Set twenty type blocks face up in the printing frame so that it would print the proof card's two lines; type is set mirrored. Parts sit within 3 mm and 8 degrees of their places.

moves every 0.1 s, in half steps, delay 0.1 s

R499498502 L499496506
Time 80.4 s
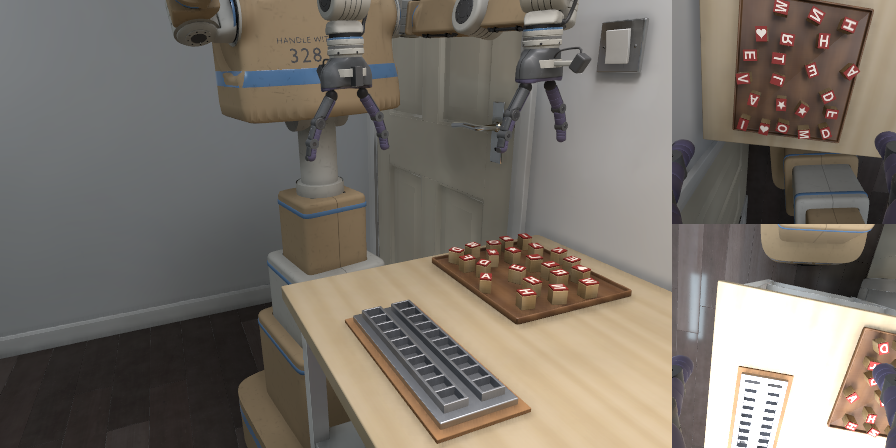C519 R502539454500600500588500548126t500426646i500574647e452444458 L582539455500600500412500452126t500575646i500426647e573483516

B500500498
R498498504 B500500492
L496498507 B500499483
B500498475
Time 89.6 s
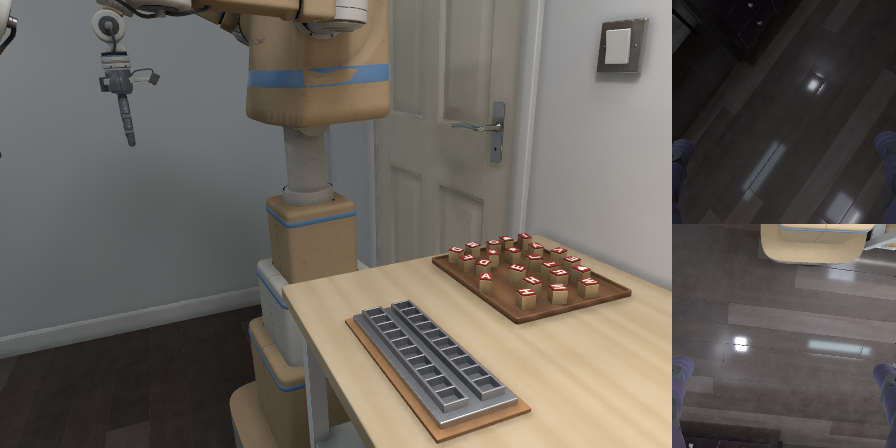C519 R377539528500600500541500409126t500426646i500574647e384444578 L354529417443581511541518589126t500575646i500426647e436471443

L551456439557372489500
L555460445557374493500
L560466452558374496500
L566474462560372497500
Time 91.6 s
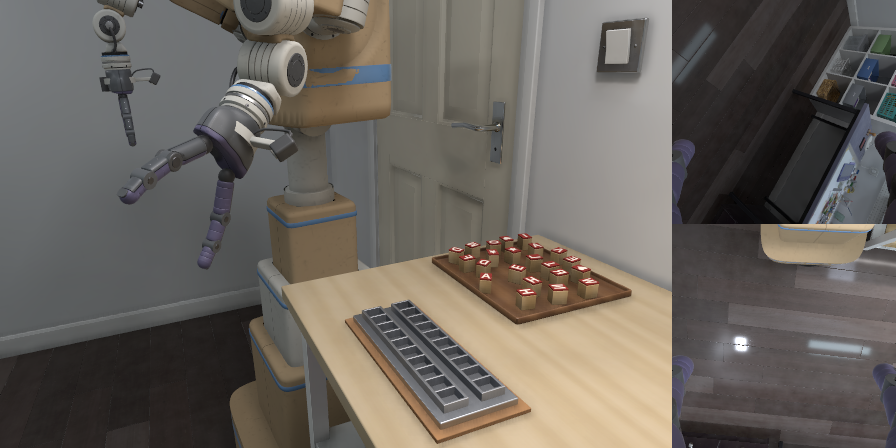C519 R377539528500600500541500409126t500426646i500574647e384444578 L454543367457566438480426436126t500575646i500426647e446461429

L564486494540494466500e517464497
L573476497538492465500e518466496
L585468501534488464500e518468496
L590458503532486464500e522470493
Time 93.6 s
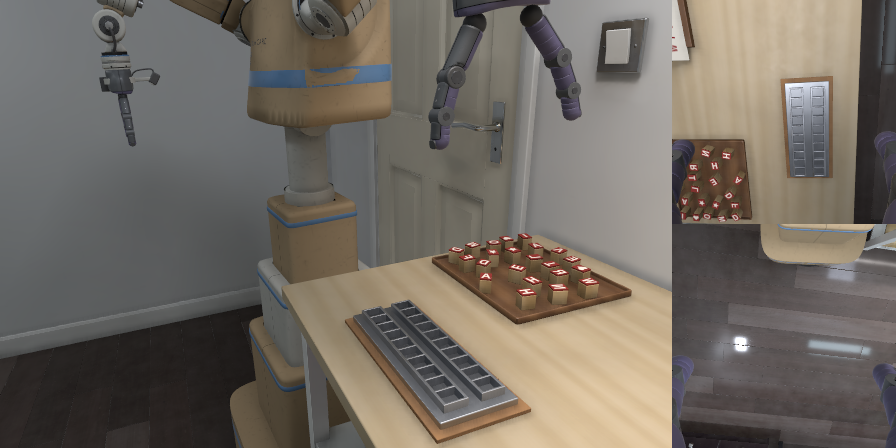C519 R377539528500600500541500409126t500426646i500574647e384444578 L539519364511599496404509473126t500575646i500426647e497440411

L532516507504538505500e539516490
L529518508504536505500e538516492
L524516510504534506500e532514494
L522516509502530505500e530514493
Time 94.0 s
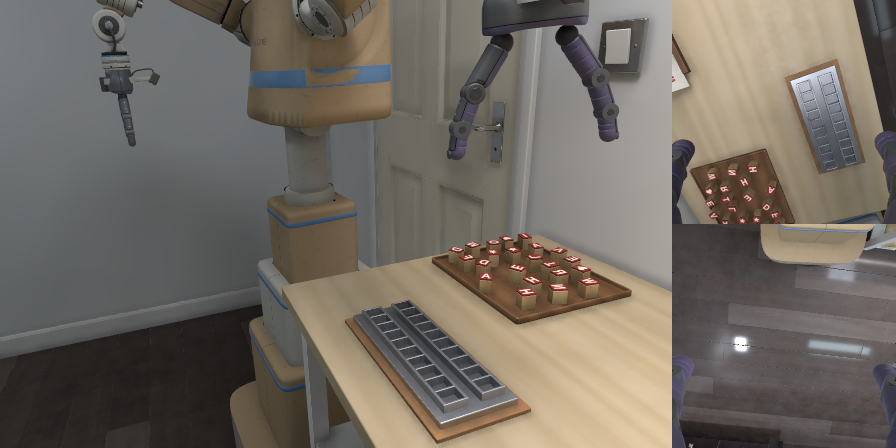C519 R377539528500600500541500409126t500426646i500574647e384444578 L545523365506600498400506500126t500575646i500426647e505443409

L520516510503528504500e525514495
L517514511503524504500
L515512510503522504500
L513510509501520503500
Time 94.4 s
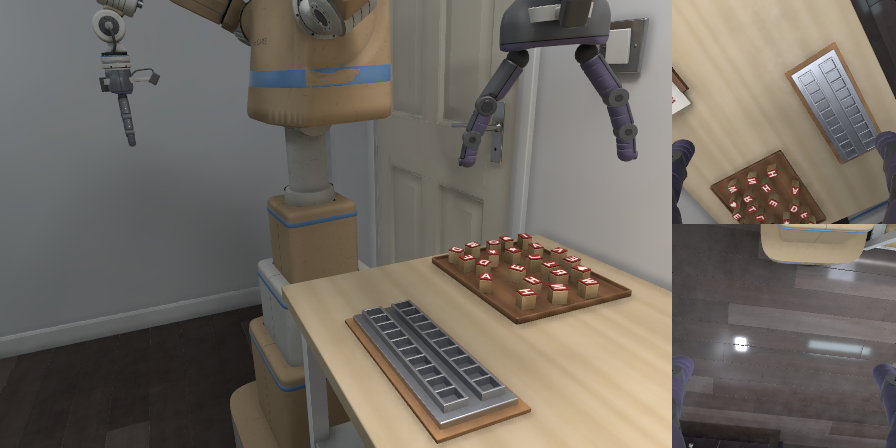C519 R377539528500600500541500409126t500426646i500574647e384444578 L549527367502600499402502519126t500575646i500426647e511445408

L510510507501516503500
L507508508501512503500
L506504505501510503500
L506502505500508500500
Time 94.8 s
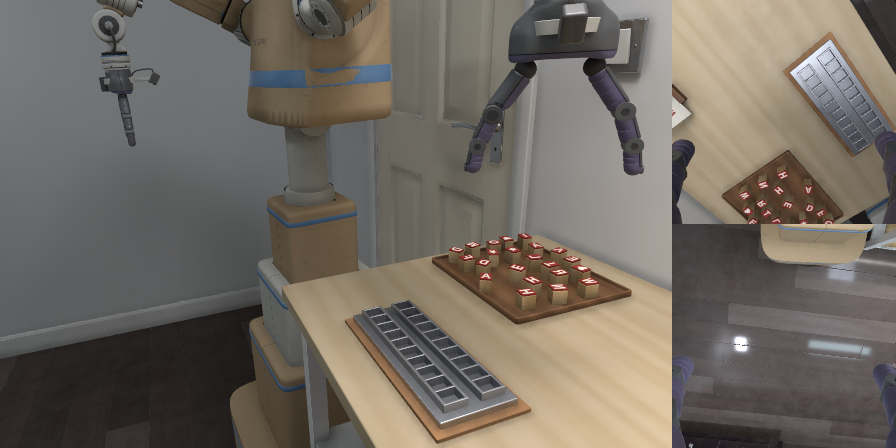C519 R377539528500600500541500409126t500426646i500574647e384444578 L551529367500600500405500531126t500575646i500426647e514448407

L504500505500504500500
hold
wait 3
L500496504
L499494506
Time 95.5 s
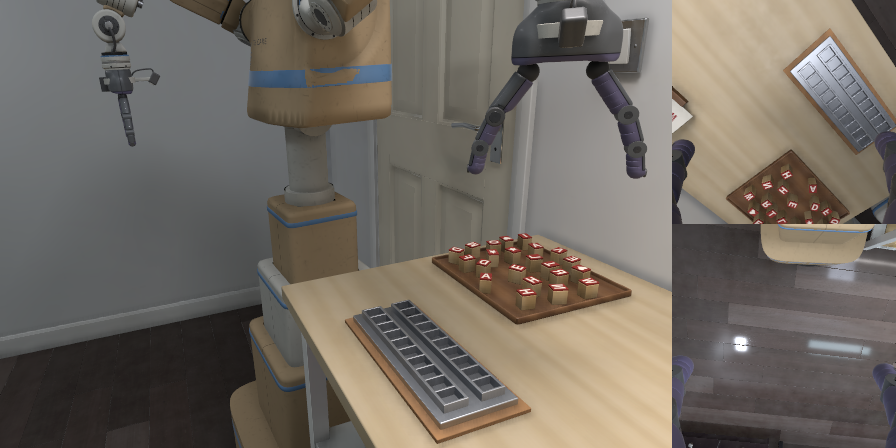C519 R377539528500600500541500409126t500426646i500574647e384444578 L552530367500600500406500533126t500575646i500426647e515449407

hold
hold
hold
L504504518500492500500t500489500i500511500e495492502
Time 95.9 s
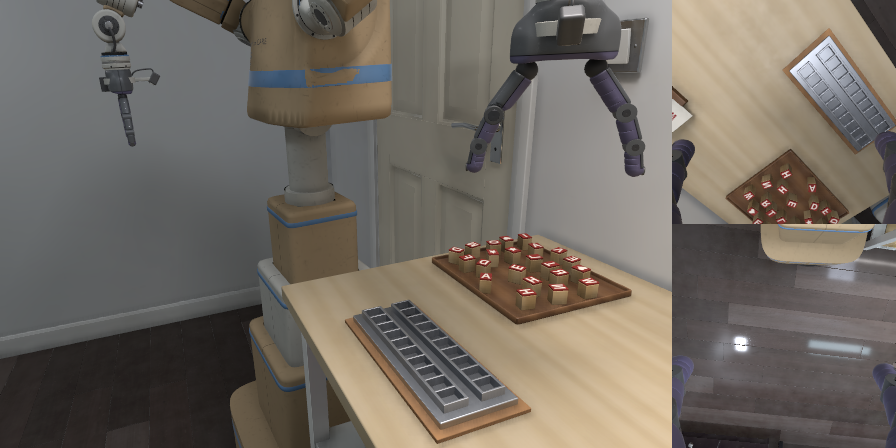C519 R377539528500600500541500409126t500426646i500574647e384444578 L551529368500600500406500533126t500575646i500426647e514448407

L509514536500482500500t500488500i500512500e487488503
L510530559500470500500t500489500i500511500e478494500
L515540577500458500500t500493499i500510499
L516548591500450500500t500494500i500511500
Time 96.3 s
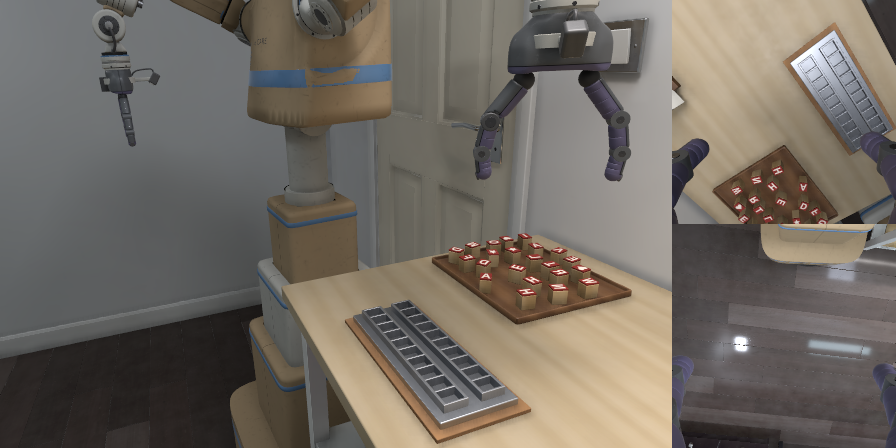C519 R377539528500600500541500409126t500426646i500574647e384444578 L553533374500600500402500521109t500563646i500438647e512446407

L518550597500448500500t500495500i500511500
L518552597500448500500t500494500i500512500
L518552597500448500500t500493500i500512500
L518554597502446501500t500492500i500512500
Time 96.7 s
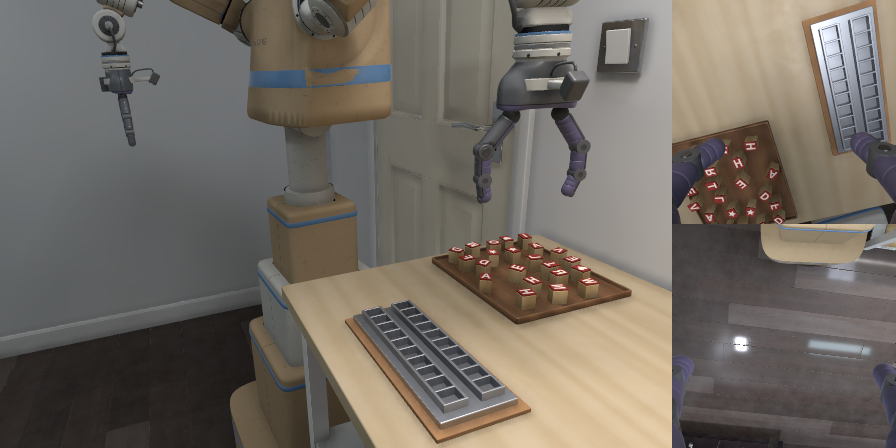C519 R377539528500600500541500409126t500426646i500574647e384444578 L556544393500600499401500485089t500556646i500451647e509449406

L520552598502446501500t500492500i500512500
L519552595500448500500t500492500i500512500
L517552594501448498500t500492500i500512500
L516552596503448499500t500492500i500512500
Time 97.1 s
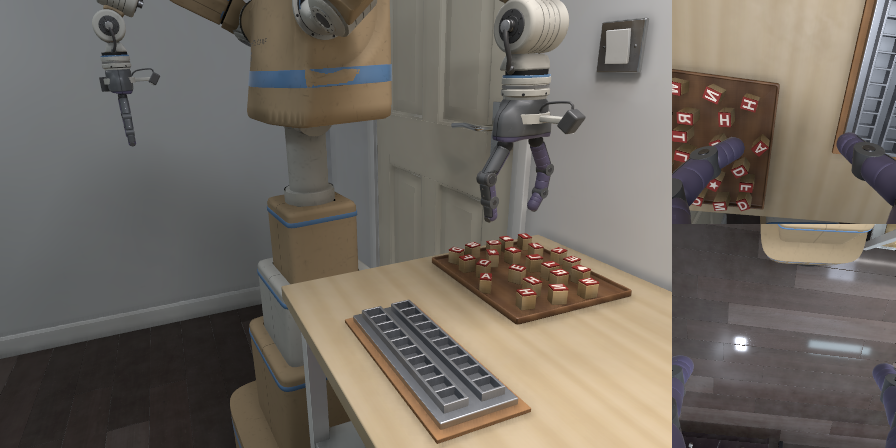C519 R377539528500600500541500409126t500426646i500574647e384444578 L560556413499600499414499448064t500545646i500465647e517456405

L518552597502448501500t500489500i500505500
L520552598500446500500t500488500i500505500
L518552597500446500500t500488500
L518552597500448500500t500498499i500505499
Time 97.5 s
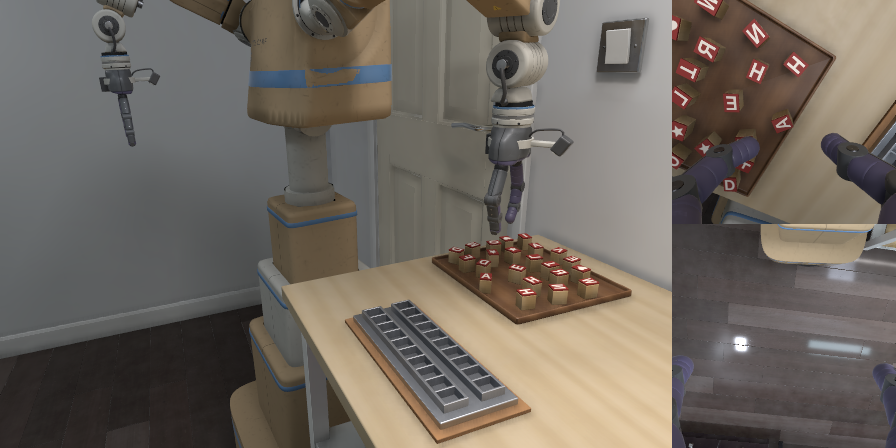C519 R377539528500600500541500409126t500426646i500574647e384444578 L564567432500600500440500420042t500533646i500474647e529468405

L517550594500450500500t500491497i500516495
L518550592501450498500t500497499i500504499
L516548587500452500500t500490498i500510497
L512536564498464499500t500502501i500495502
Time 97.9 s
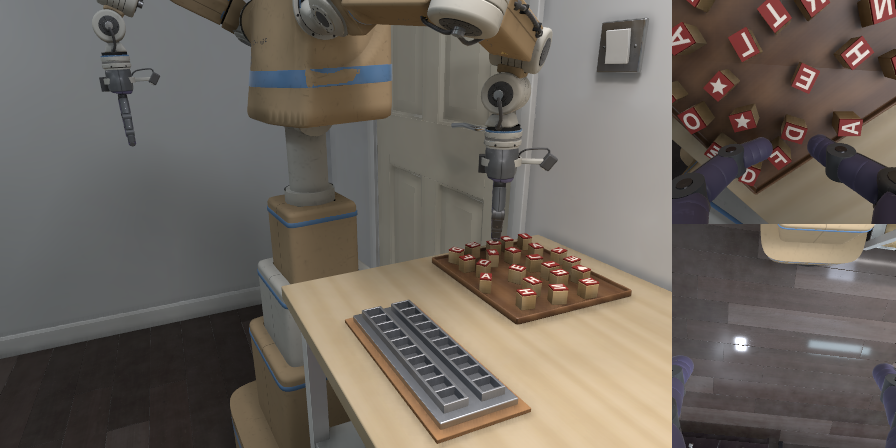C519 R377539528500600500541500409126t500426646i500574647e384444578 L567577450499600500470500405025t500525645i500484644e543487412

L507522544498476499500t500501501i500492502
L503510524t500502502
Lt500500501i500495501
L502498501500500500500
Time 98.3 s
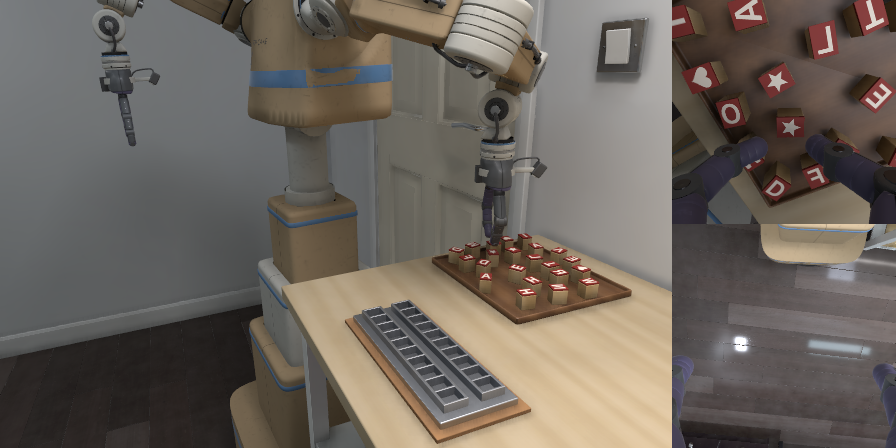C519 R377539528500600500541500409126t500426646i500574647e384444577 L569585462500600500493500400028t500524645i500479646e549496419

hold
hold
hold
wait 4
L500510496500502500500
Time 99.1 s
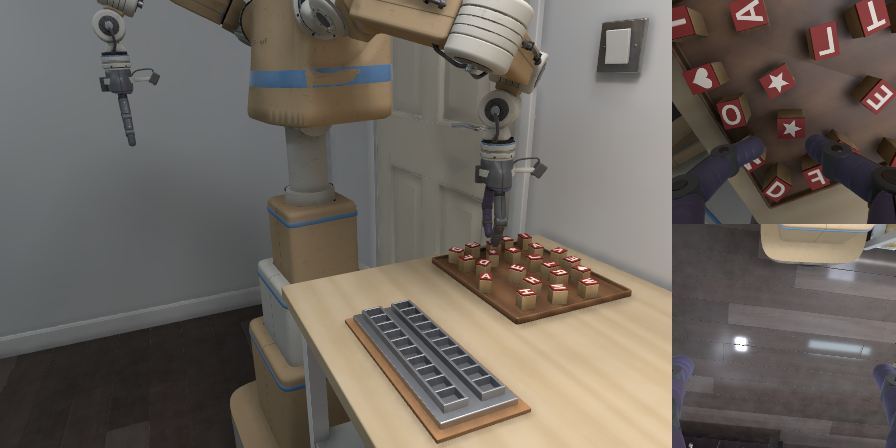C519 R377539528500600500541500409126t500426646i500574647e384444577 L569585462500600500494500400030t500524646i500478646e549496419

L500520491
L499524493500502500500
L499524497
L501522503
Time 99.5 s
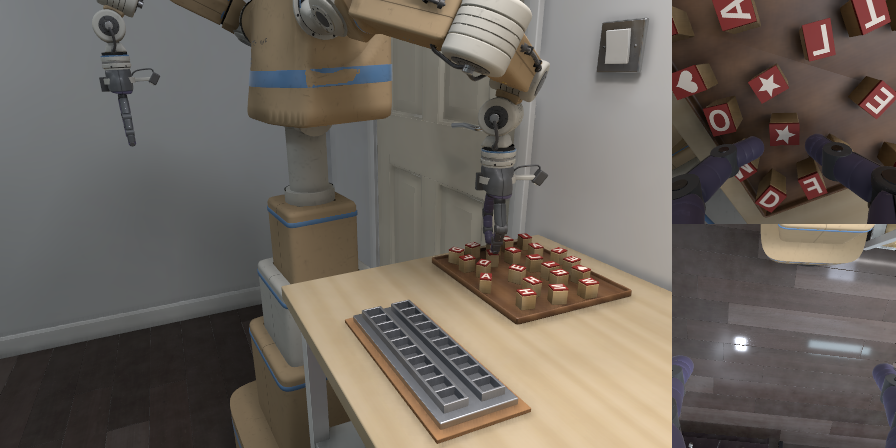C519 R377539528500600500541500409126t500426646i500574647e384444577 L569589460499600500492500400030t500524646i500478646e548497418

L501520503t500495500i500504500
L501514503
L501506503t500495500i500504500
Lt500498499i500503499
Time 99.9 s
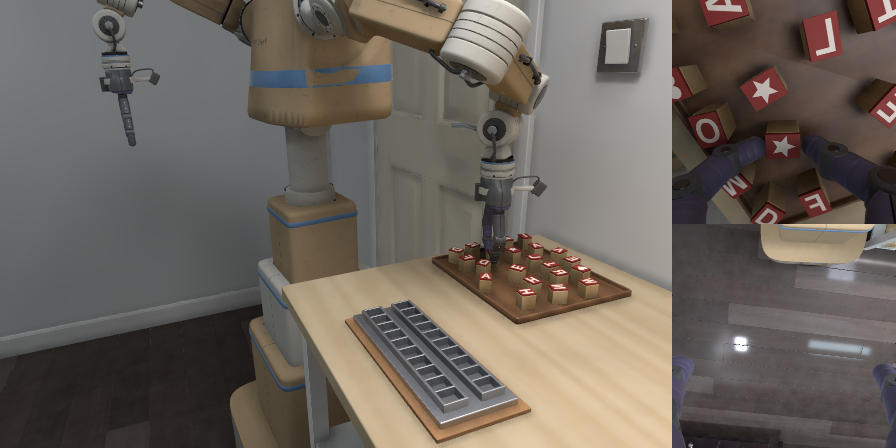C519 R377539528500600500541500409126t500426646i500574647e384444577 L569593460500600500492500400024t500520646i500480646e548499419

Lt500493497i500511496
Lt500488495i500519493
Lt500487495i500520492
L501496503t500486495i500520492
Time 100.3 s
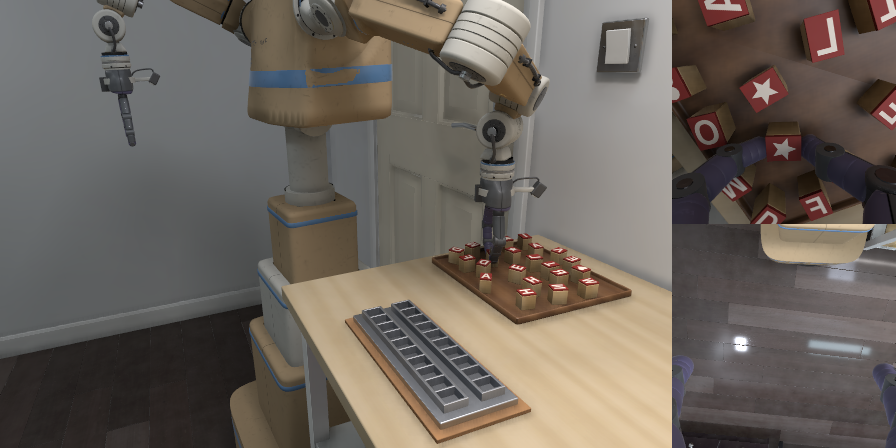C519 R377539528500600500541500409126t500426646i500574647e384444577 L569593460500600500492500400019t500518645i500483646e548499419

L501480503
L501462503t500487495
L501450503i500518493
L500446500500498500500t500488495
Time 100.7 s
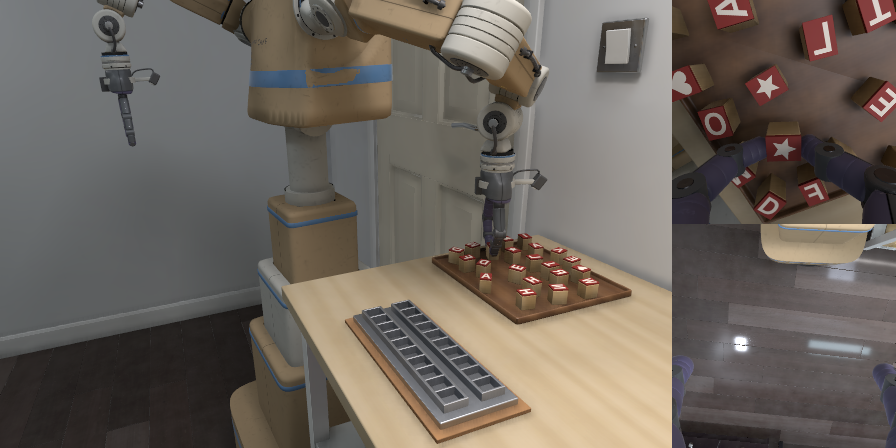C519 R377539528500600500541500409126t500426646i500574647e384444577 L569588460500600500492500400019t500518645i500483646e548497418

L497456485500490500500
L488468462500476500500t500489496i500517494
L478480433499458502500
L471486407499442502500
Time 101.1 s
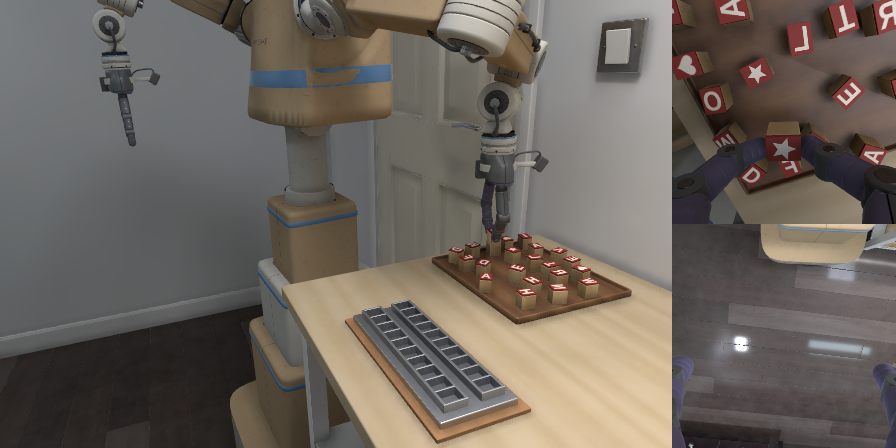C519 R377539528500600500541500409126t500426646i500574647e384444577 L567581455500600500504500400019t500518645i500482646e545490414

L466494391500434500500
L464496385500428500500t500490496i500516494
L464496385500428500500
L464496381500426500500i500515494
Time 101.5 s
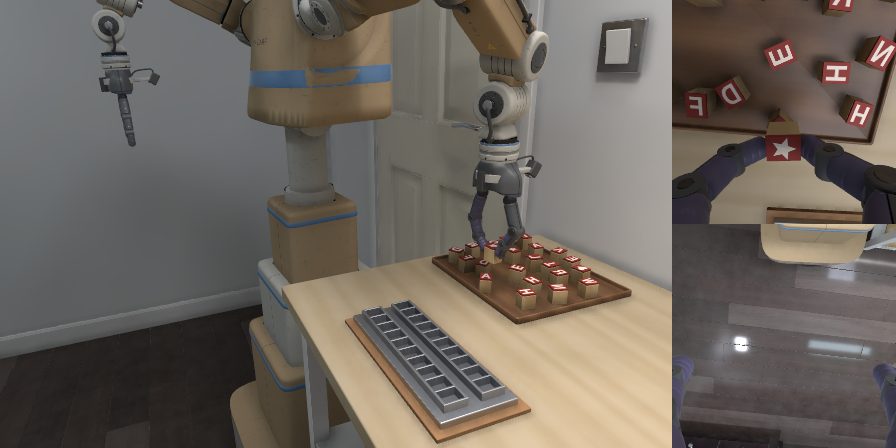C519 R377539528500600500541500409126t500426646i500574647e384444577 L561580435500600500544500410019t500518645i500482646e533474406

L464496381500426500500e455450491
L463496383500426500500
L464496385500426500500
L462498384500426500500e479486498
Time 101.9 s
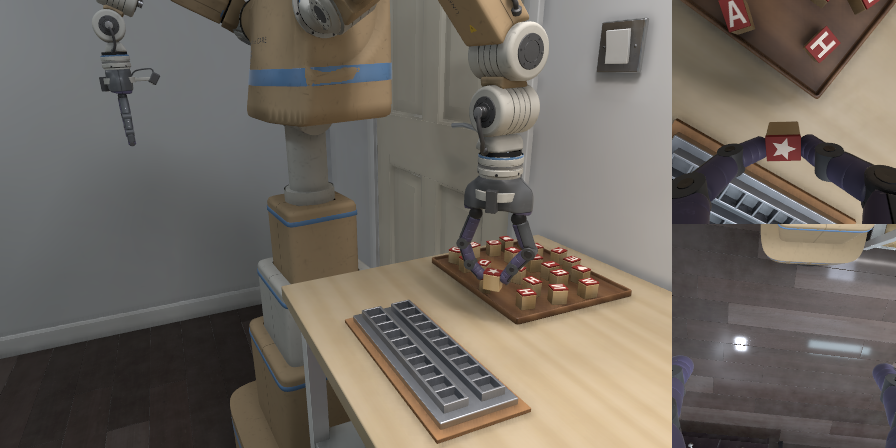C519 R377539528500600500541500409126t500426646i500574647e384444577 L551580406500600500587500450019t500518645i500482646e524462404

L464500385500426500500e488504496
L463502383500426500500
L463504387500430500500e505526496
L468508396498436499500e505538494
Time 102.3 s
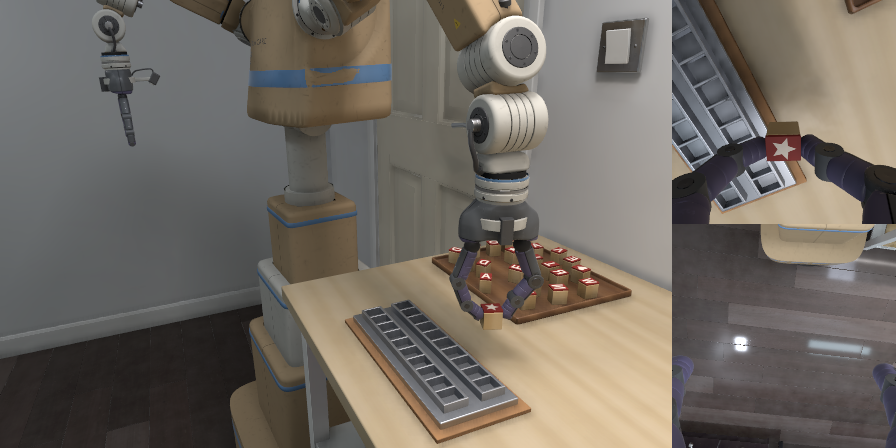C519 R377539528500600500541500409126t500426646i500574647e384444578 L544581381500600501600500501019t500518645i500482646e522461404

L475508420498448499500
L484504447497464501500
L492500476497482501500
hold
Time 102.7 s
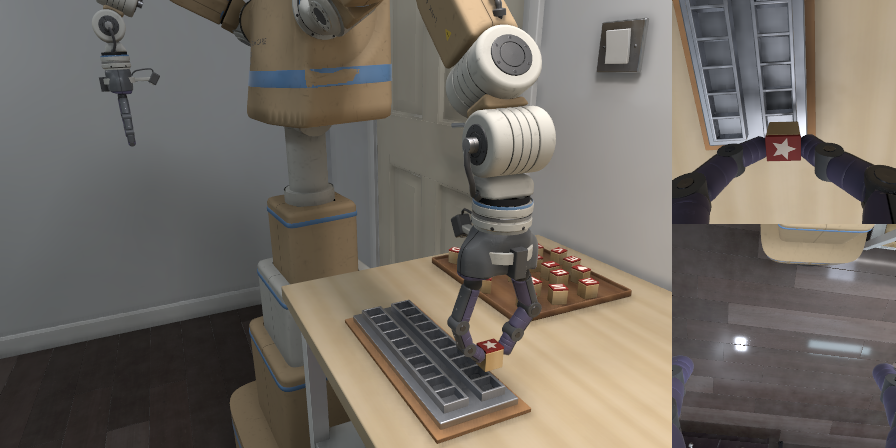C519 R377539528500600500541500409126t500426646i500574647e384444578 L539583365500600500594500533019t500518645i500482646e524468403

hold
hold
hold
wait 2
L502496505
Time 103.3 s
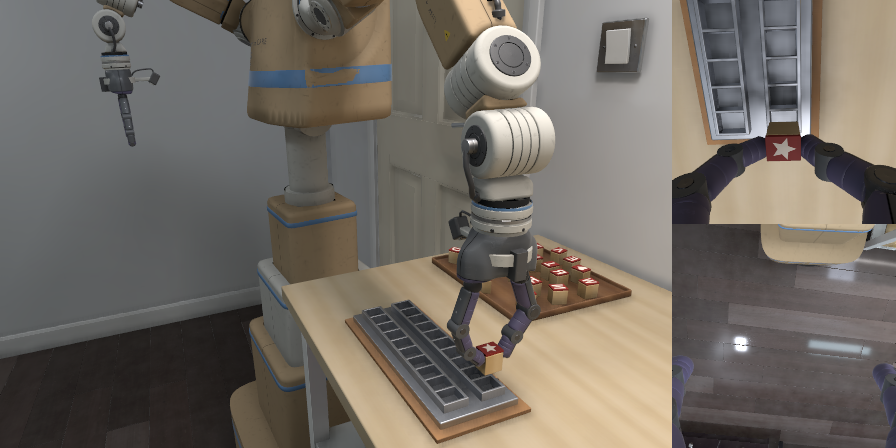C519 R377539528500600500541500409126t500426646i500574647e384444578 L538583365500600500594500534019t500518645i500482646e524469403

hold
hold
hold
L501506503
L501518503500498500500
